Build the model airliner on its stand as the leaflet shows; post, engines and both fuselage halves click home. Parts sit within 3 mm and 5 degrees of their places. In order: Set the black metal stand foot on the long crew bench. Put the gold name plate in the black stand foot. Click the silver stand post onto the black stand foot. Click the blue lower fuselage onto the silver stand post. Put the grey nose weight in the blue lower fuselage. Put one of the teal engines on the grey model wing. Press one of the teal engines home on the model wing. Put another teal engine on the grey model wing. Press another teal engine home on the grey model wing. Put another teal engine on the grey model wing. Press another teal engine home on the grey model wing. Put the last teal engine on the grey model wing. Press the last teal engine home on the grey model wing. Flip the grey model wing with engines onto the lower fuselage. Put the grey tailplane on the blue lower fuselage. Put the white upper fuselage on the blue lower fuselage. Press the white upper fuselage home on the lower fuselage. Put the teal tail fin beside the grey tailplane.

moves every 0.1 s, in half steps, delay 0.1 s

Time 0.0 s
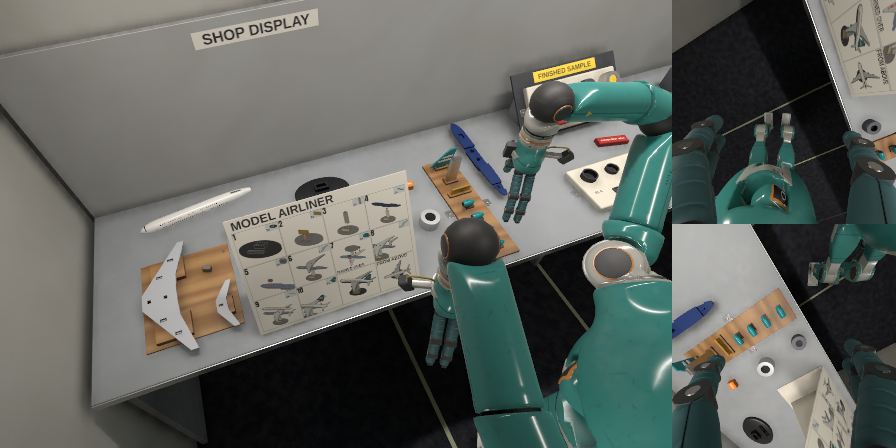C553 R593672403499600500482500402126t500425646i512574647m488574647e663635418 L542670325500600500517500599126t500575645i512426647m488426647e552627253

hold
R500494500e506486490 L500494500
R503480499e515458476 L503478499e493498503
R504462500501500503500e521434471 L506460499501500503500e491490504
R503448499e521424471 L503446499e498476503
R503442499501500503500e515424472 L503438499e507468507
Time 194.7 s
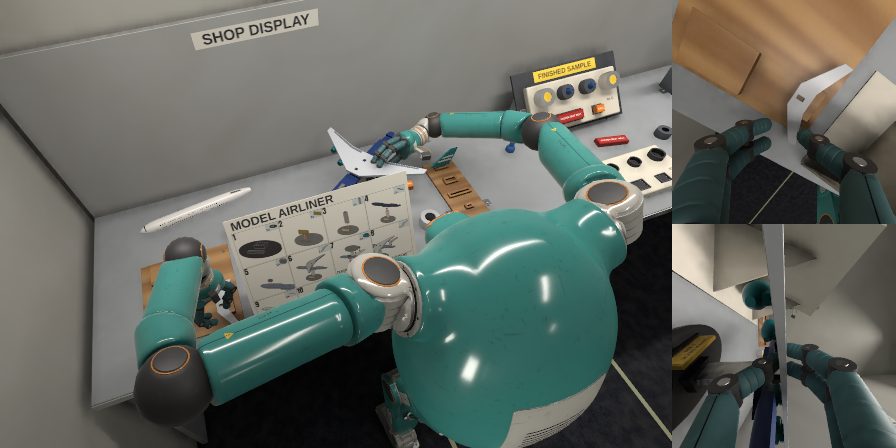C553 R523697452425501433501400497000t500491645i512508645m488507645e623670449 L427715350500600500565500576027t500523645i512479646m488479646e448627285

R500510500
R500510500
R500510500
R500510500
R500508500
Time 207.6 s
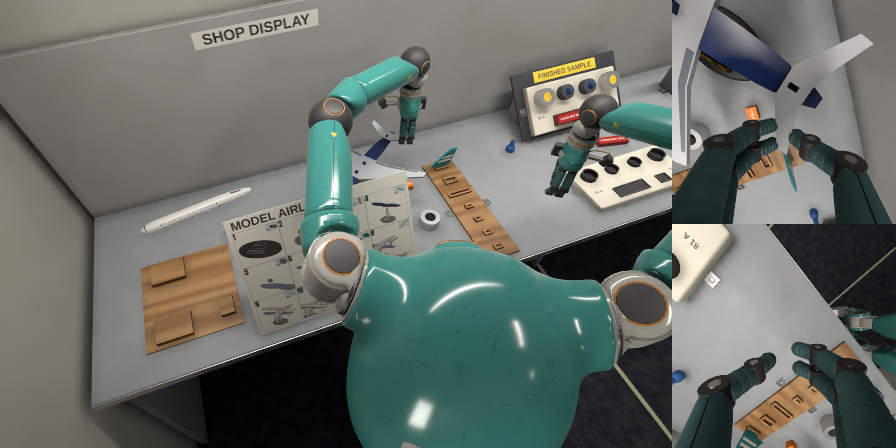C553 R636698430500600500465500406017t500483645i512516647m488517646e671621366 L543695477501600503508497600009t500513644i512486646m488487646e493636420

L500506500504500496500
L500504500502500498500
hold
hold
hold
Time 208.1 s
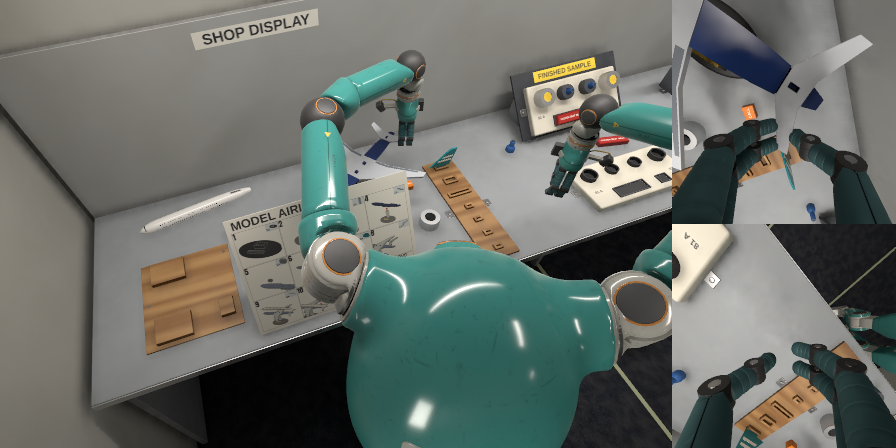C553 R636698430500600500465500406017t500483645i512516647m488517646e671621366 L543697477505600506507494600009t500513644i512486646m488487645e489635420

hold
L500502498502498500500
L500504498506498500500
L500504500
L500504500
L500506500
L500506500
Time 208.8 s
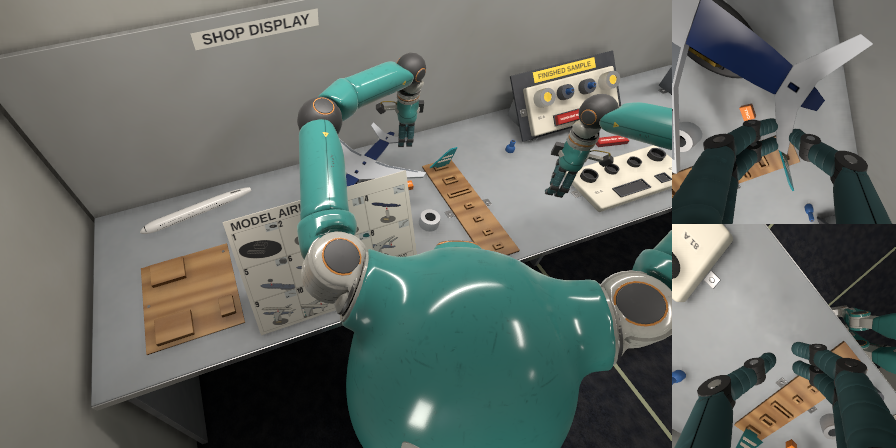C553 R636698430500600500465500406017t500483645i512516647m488517646e671621366 L543698477505600508506491599009t500513644i512486646m488487645e488635420

hold
hold
hold
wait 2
L500502500496500502500
L500504500490500504500
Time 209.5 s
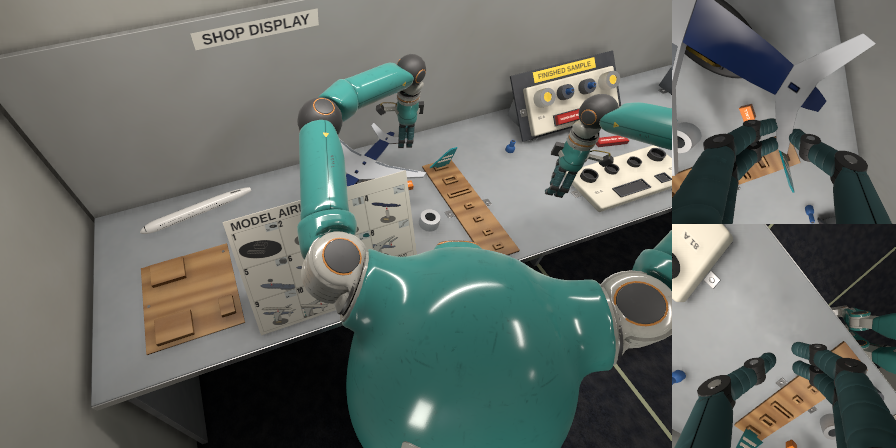C553 R636698430500600500465500406017t500483645i512516647m488517646e671621366 L543698477505600508506492599009t500514644i512486646m488487645e488635420

L502504502488500504500
L500504502490500504500
L500504500494500502500
L500502500496500502500
hold
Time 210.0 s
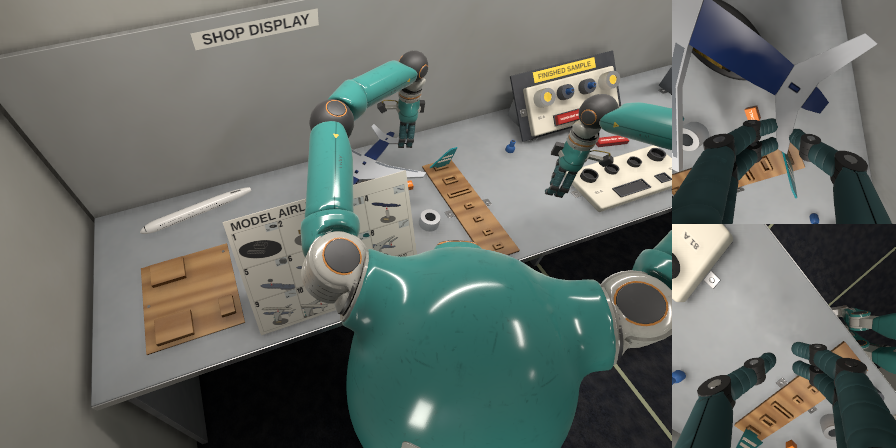C553 R636698430500600500465500406017t500483645i512516647m488517646e671621366 L543699477501600500506500600009t500514644i512486646m488487646e494637420

hold
hold
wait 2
Lt500483493i500517493m500514494
Lt500501500i500501500m500501500
Lt500501500i500499500m500499500
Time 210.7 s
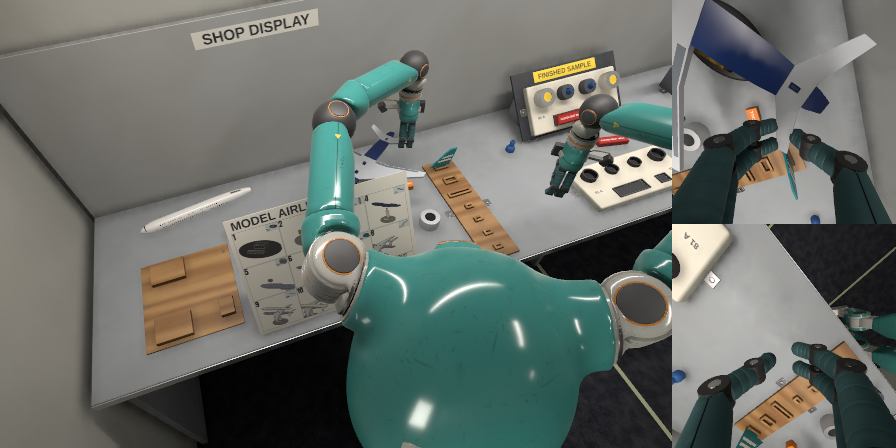C553 R636698430500600500465500406017t500483645i512516647m488517646e671621366 L543699477501600499506501600010t500514645i512486646m488487646e495637420

Lt500502499i500497500m500497500
Lt500502500i500496500m500496500
Lt500505500i500494500m500494500
Lt500506500m500494500
hold
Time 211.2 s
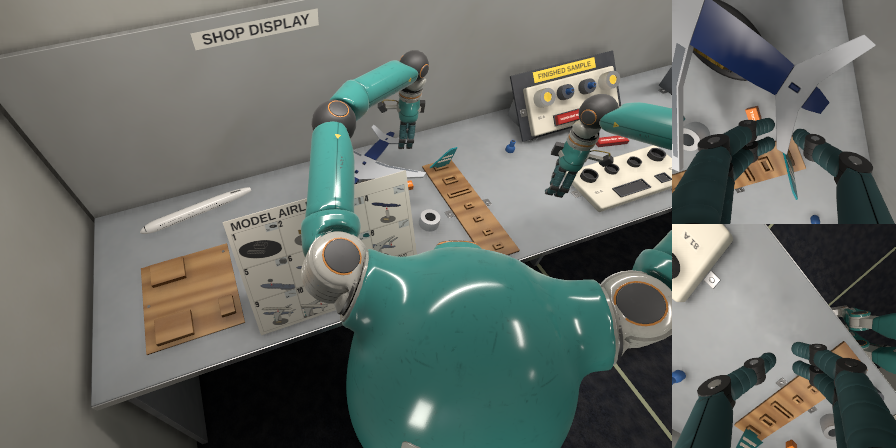C553 R636698430500600500465500406017t500483645i512516647m488517646e671621366 L543699477501600499506501600021t500519645i512481646m488482646e495637420

Lt500502500
hold
L500490498
L502472498
L514462486
L533466463
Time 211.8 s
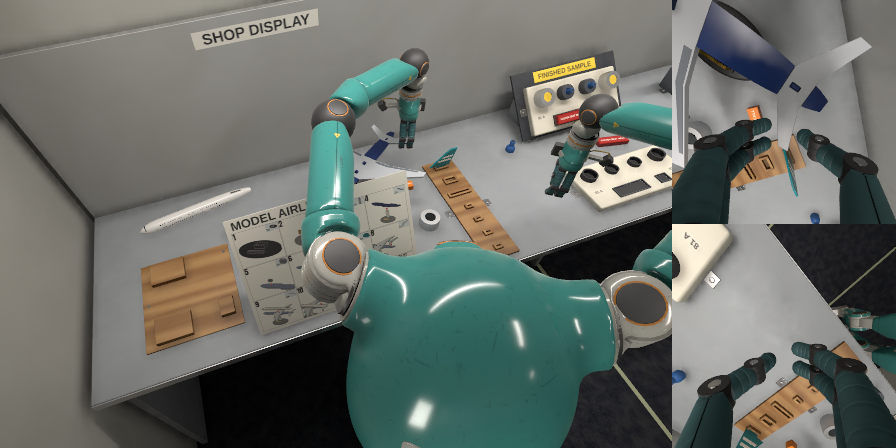C553 R636698430500600500465500406017t500483645i512516647m488517646e671621366 L543696477501600499506501600027t500523645i512478646m488479646e495636420

L541476453
L539484455
L529492467498500500500
L519496477
L512498486
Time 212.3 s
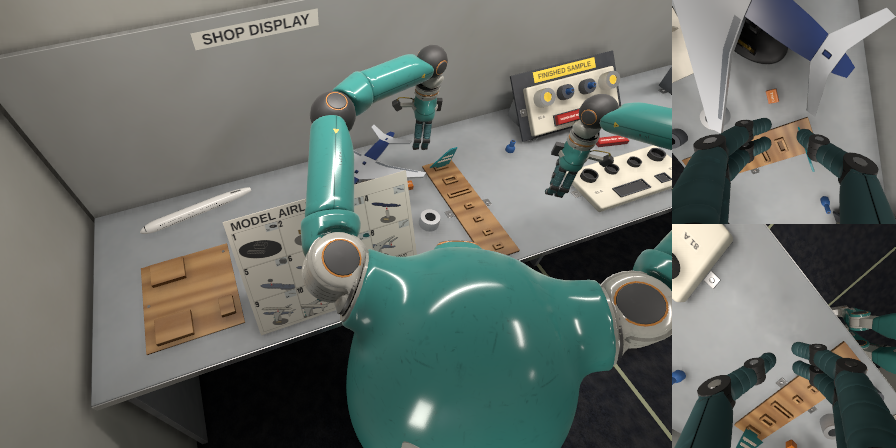C553 R636698430500600500465500406017t500483645i512516647m488517646e671621366 L552691467501600499506501600027t500523645i512478646m488479646e495631419

L506498494
hold
hold
hold
Lt500503501i500497501m500497501
Lt500516505i500485504m500484504
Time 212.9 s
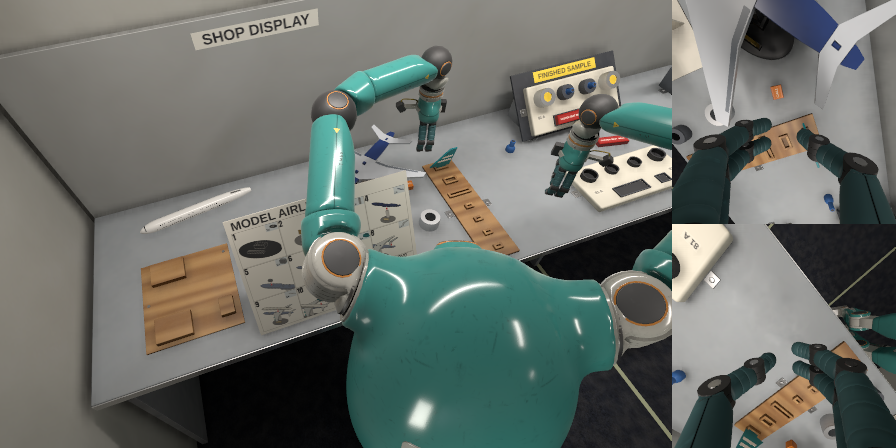C553 R636698430500600500465500406017t500483645i512516647m488517646e671621366 L553690465501600499506501600027t500523645i512478646m488479646e495631419

Lt500533505i500469504m500467505
Lt500541501i500457500m500455500
Lt500536496i500461496
Lt500523495m500476495
Lt500513496i500488497m500489497
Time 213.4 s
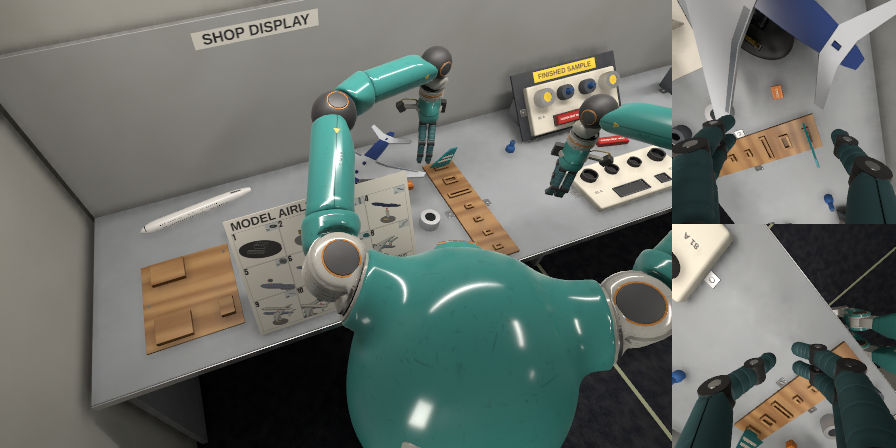C553 R636698430500600500465500406017t500483645i512516647m488517646e671621366 L553690465501600498506501600116t500567648i512433649m488434649e495631419

hold
hold
Lt500501500
L488498498t500488500i500509500m500508500
L470498497500498500500t500487500i500512500m500512500
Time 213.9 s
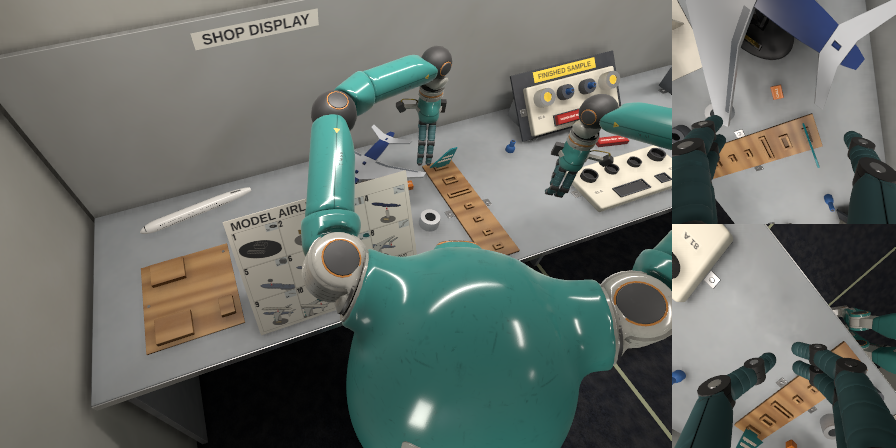C553 R636698430500600500465500406017t500483645i512516647m488517646e671621366 L553690465501600498506501600126t500576645i512426647m488427647e495631419

L446496493t500488500i500511500m500511500
L424494492500496500500t500492499i500511499m500510499
L406494489500494500500t500494500i500511500m500510500
L398496487500494500500t500494500i500511500m500511500
L394496485500494500500t500494500i500512500m500512500
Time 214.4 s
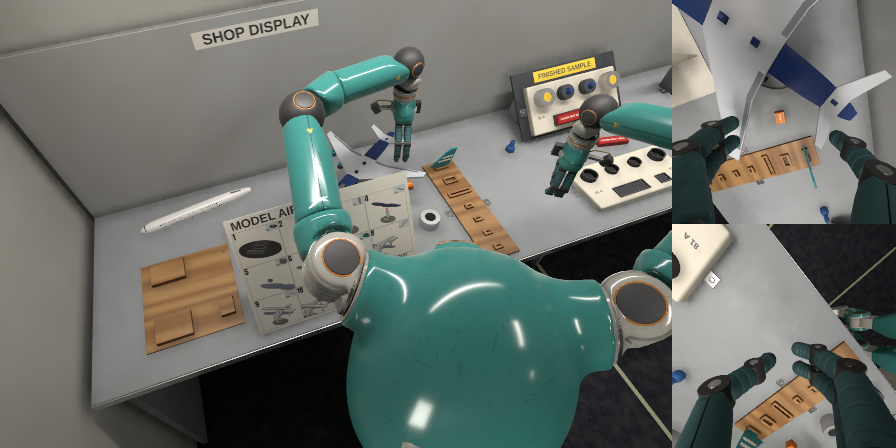C553 R636698430500600500465500406017t500483645i512516647m488517646e671621366 L534689463501600499503501600096t500558645i512445647m488445647e479629417

L394496485500492500500t500493500i500512497m500511498e415488464
L394500483500490502500t500493500i500512493m500511493e421488460
L397504481500490502500t500492500i500513486m500512487
L397510481498490500500t500492498i500511487m500512486
L394512483498488500500t500491494i500503493m500504493
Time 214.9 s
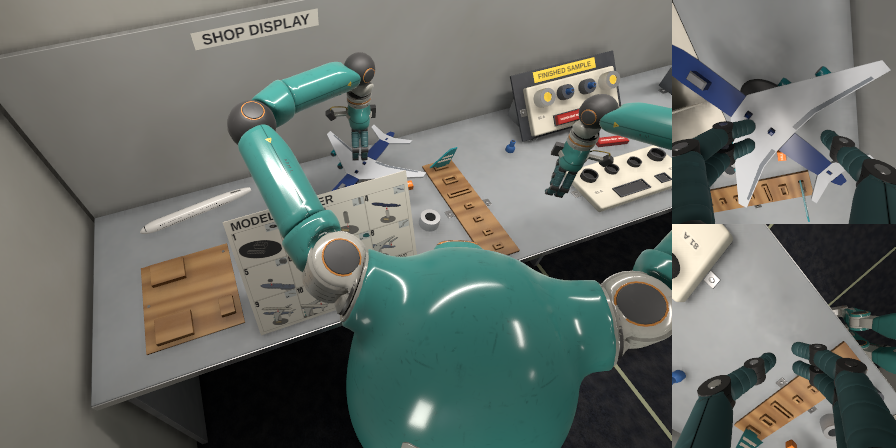C553 R636698430500600500465500406017t500483645i512516647m488517646e671621366 L506689458501600500495500600066t500548646i512465637m488464638e456627407

L395514483500486502500t500491491i500502496m500503495
L395516483500486502500t500490487
L396518483500486500500t500489493i500502499m500502499
L397522483500486500500t500487499i500508497m500508497
L397522483500486500500t500502502i500500499m500501500
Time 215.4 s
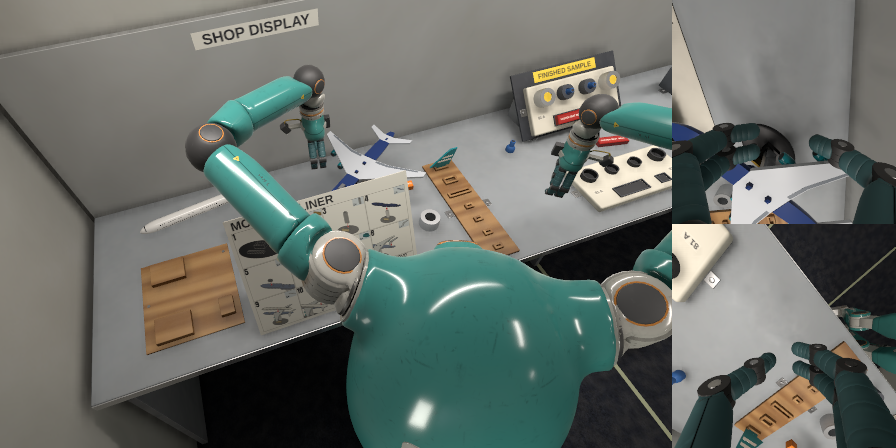C553 R636698430500600500465500406017t500483645i512516647m488517646e671621366 L478694453501600500482501598046t500532633i512469631m488469631e438629393

L395520483500486502500t500502496i500499500m500499500
L395520483500486502500t500504496
L398522483500486500500t500500496
L397524481500486500500t500500498
L397526481500486502500
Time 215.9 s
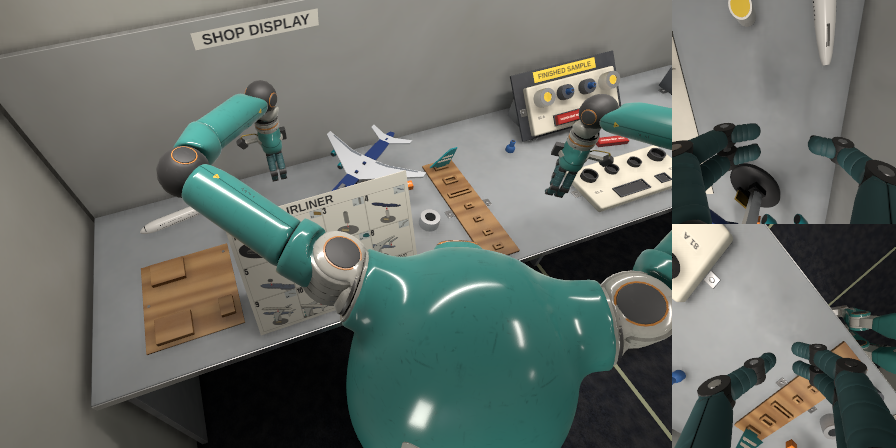C553 R636698430500600500465500406017t500483645i512516647m488517646e671621366 L450700448501600500469501595045t500532630i512470630m488469631e428630379

L399530483500488502500
L399534483500488500500
L402536485500488500500
L399536483500490502500
L402536485502492502500
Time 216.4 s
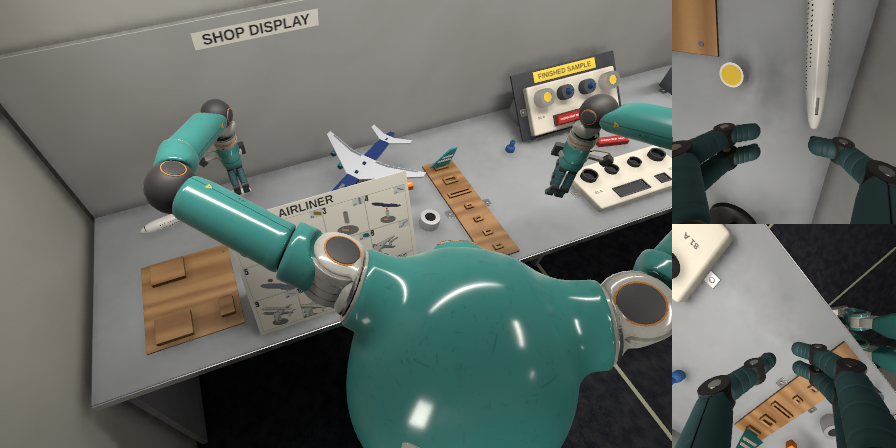C553 R636698430500600500465500406017t500483645i512516647m488517646e671621366 L422708443500600500458501591045t500532629i512470630m488469631e423632372

L404536485502492500500e500506502
L412534484500492500500
L422528488
L434528488
L446520491
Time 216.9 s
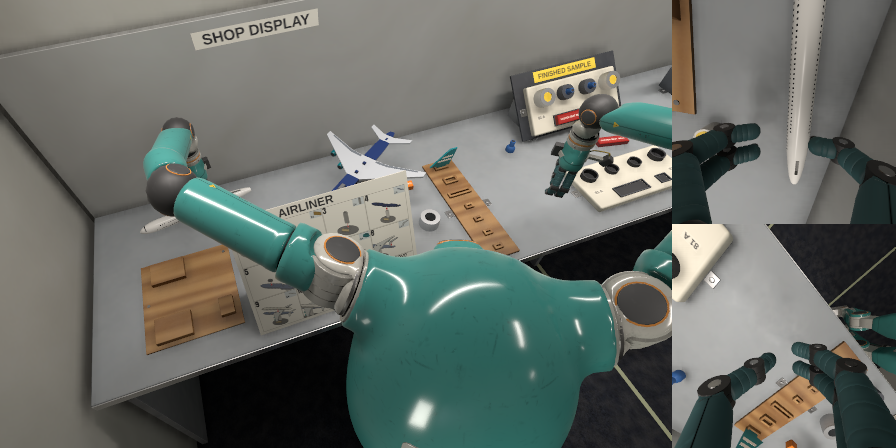C553 R636698430500600500465500406017t500483645i512516647m488517646e671621366 L398717439500600500453500588045t500532629i512470630m488469631e423635373

L460514493
L474508497500498500500
L486504498
hold
L500502500
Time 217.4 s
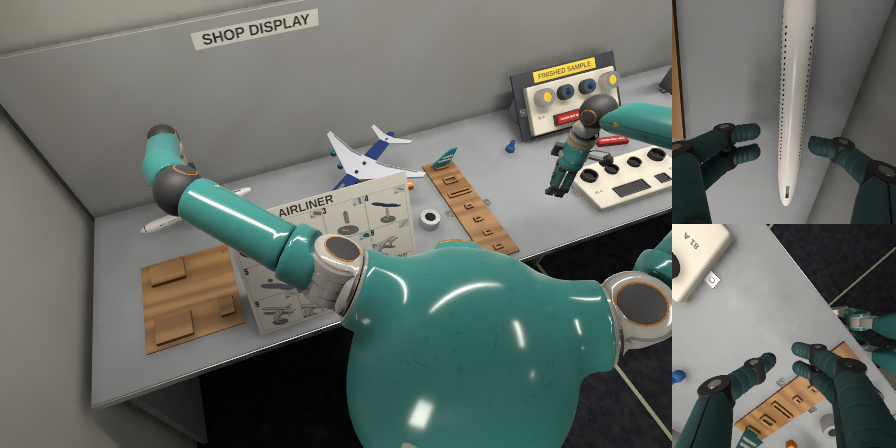C553 R636698430500600500465500406017t500483645i512516647m488517646e671621366 L390720438501600500452500588045t500532629i512470630m488469631e424639376

hold
L500500500
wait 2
L496512508
L494526514
L494534514500502502500
L496534510
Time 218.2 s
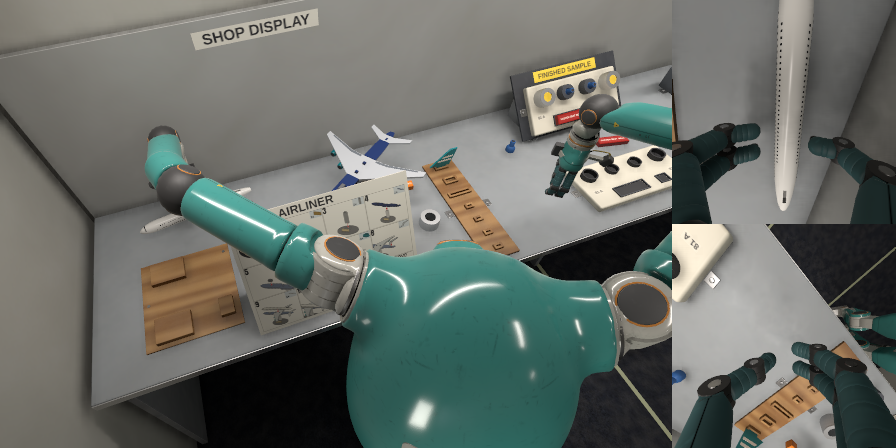C553 R636698430500600500465500406017t500483645i512516647m488517646e671621366 L390722439500600500452500588045t500532629i512470630m488469631e425641378

L498532504
L500528500
L500520500
L500514500
L500508500
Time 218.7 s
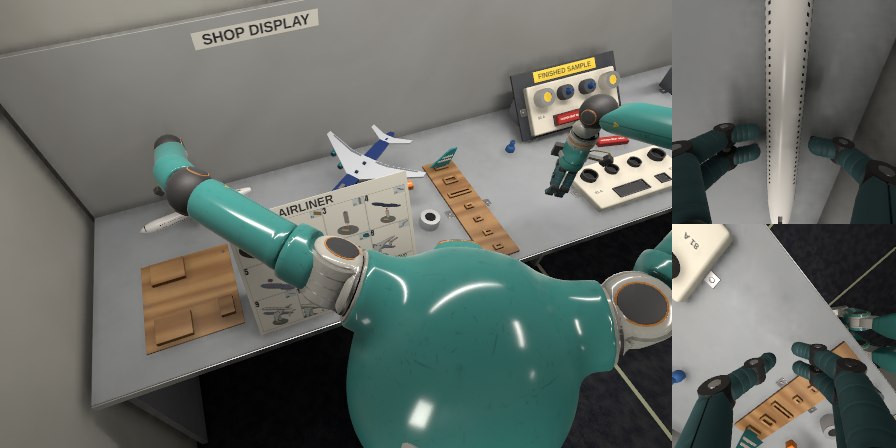C553 R636698430500600500465500406017t500483645i512516647m488517646e671621366 L389730441499600500453500588045t500532629i512470630m488469631e426646381

hold
hold
L500500500
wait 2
L500502500
L500506500
L500510500500500498500
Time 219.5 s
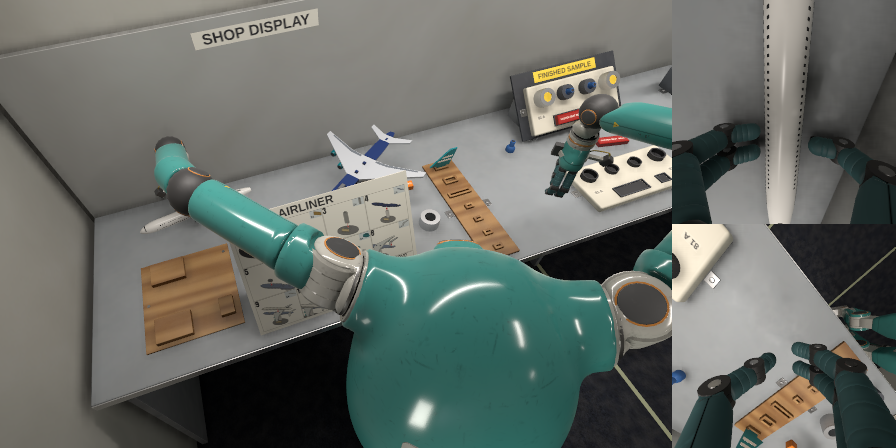C553 R636698430500600500465500406017t500483645i512516647m488517646e671621366 L389732441499600500453500588045t500532629i512470630m488469631e426646381

L500512500
L500500500500500500500
hold
hold
hold
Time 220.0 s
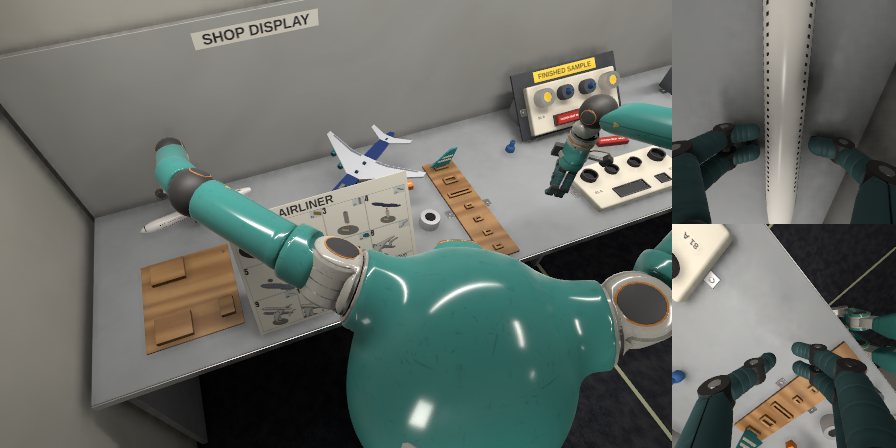C553 R636698430500600500465500406017t500483645i512516647m488517646e671621366 L389732441500600500453500588046t500532629i512469630m488469630e426647382

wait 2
Lt500496500i500502500m500502500
Lt500493500i500505500m500505500
hold
Li500505500m500505500
Lt500497500i500505500m500505500
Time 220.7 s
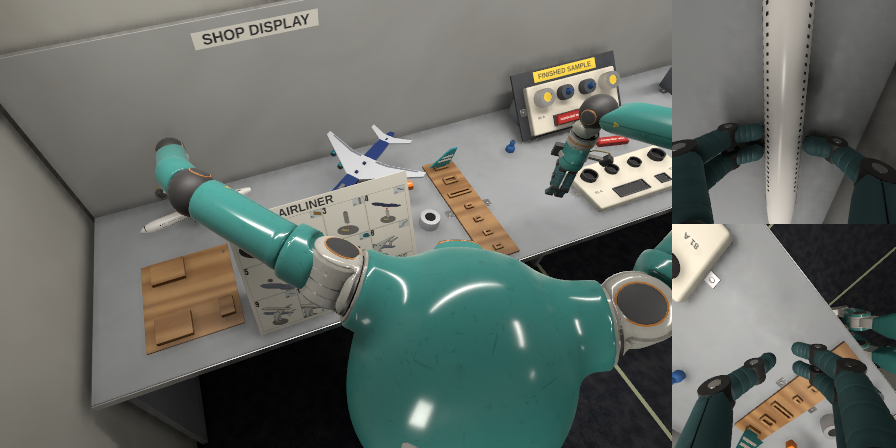C553 R636698430500600500465500406017t500483645i512516647m488517646e671621366 L389732441500600500453500588036t500526629i512473630m488473630e426647382

Li500505500m500505500
Lt500503500i500499500m500505500
Lt500499499i500502499m500502499
Lt500493496i500506497m500505497
Lt500487494i500510496m500508496
L500498498
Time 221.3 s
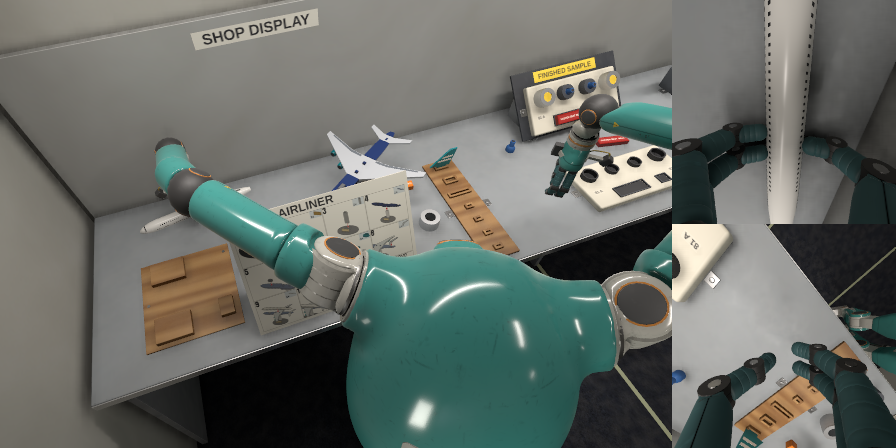C553 R636698430500600500465500406017t500483645i512516647m488517646e671621366 L389732441500600500453500588031t500526629i512477630m488477630e426647382

L500484498t500487494i500511496m500510496
L498466500t500487494
L498446500m500511496
L502430500t500486493
L514420498
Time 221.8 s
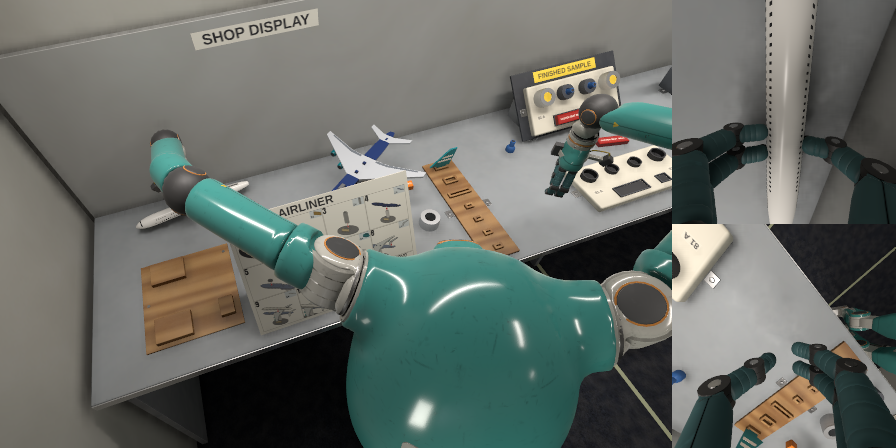C553 R636698430500600500465500406017t500483645i512516647m488517646e671621366 L389724440500600500453500588031t500526630i512477630m488478630e425644380

L530420495
L550444491
L566476488
L566496488
L554498491
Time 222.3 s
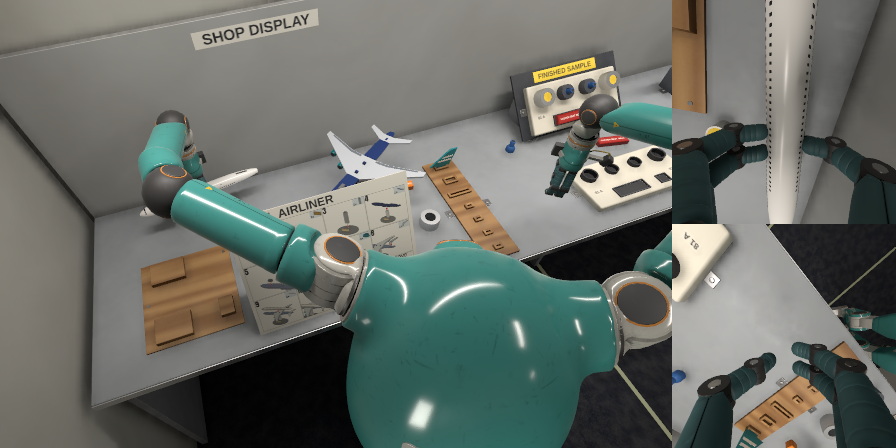C553 R636698430500600500465500406017t500483645i512516647m488517646e671621366 L401710438500600500453500588031t500525630i512477630m488478630e422634370

L538498493
L524500495
L512500498
hold
hold
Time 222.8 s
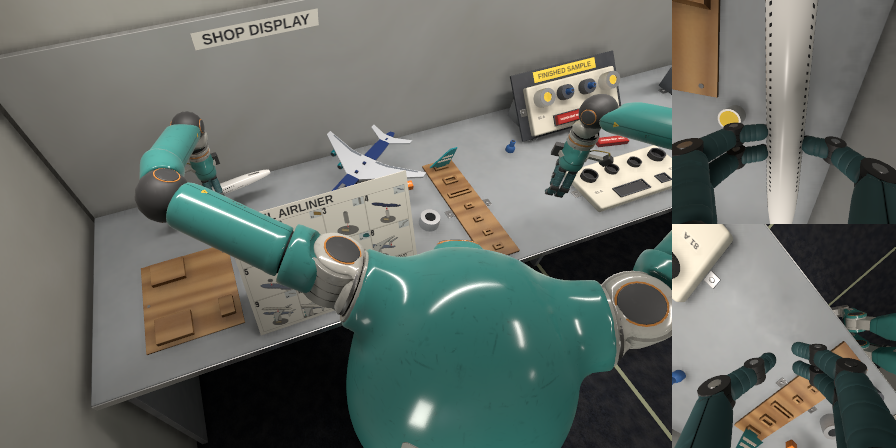C553 R636698430500600500465500406017t500483645i512516647m488517646e671621366 L408710437500600500453500588031t500525630i512477630m488478630e421632366

hold
B501498505
B503495515
L502498500500498500500 B505490527
B507486539
B509483550
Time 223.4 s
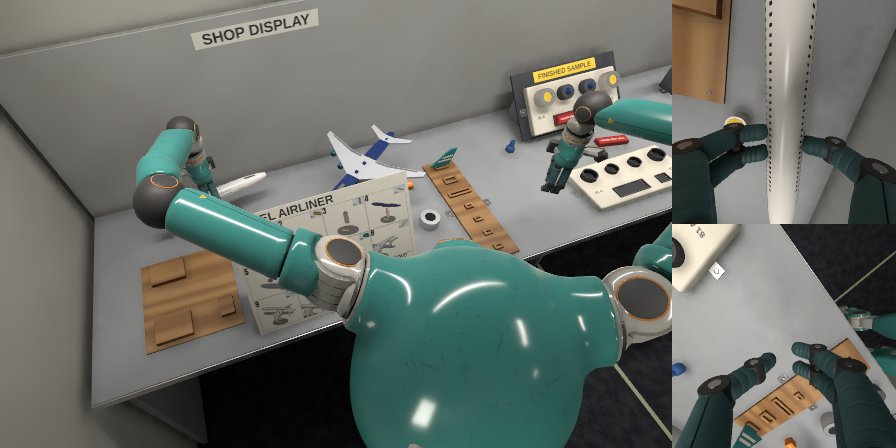C553 R633698434500600500469500405017t500483645i512516647m488517646e671621372 L406710431500600500449500586031t500525630i512477630m488478630e422632362

B512479559
B514477566
B514475572
B515474575
B516473577
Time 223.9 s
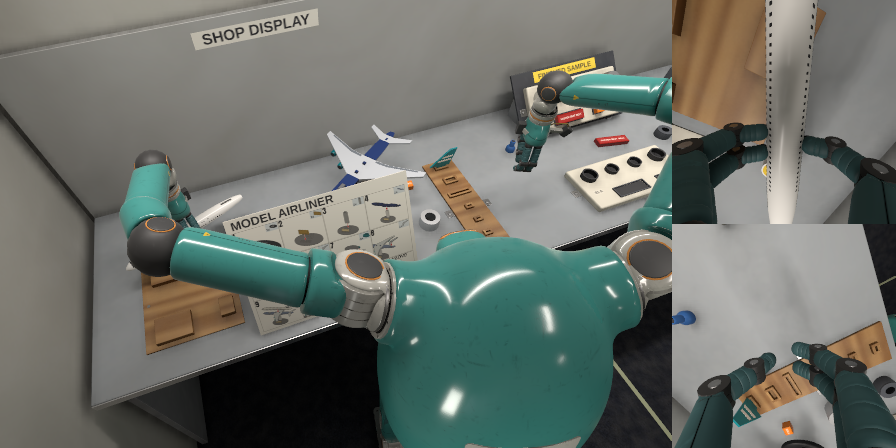C553 R618698455500600500491500400017t500483645i512516647m488517646e668621402 L397710401500600500431500572031t500525630i512477630m488478630e428632336

B515474576
B515475574
B514477569
L498500499 B512479562
B510481553
